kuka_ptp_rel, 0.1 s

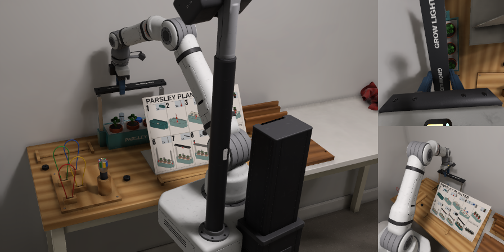R joints -6 36 77 -4 57 109, 718 59 249, 18 -4 -98, -96 19 -18, 40. Torso joints 554. Base. Camera -875 784 984, 74 -50 -46, -55 -84 3

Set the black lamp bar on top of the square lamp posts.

PTP_REL {A1 0.00, A2 0.30, A3 0.31, A4 -0.03, A5 -0.59, A6 0.06}
GRIP(1.4)
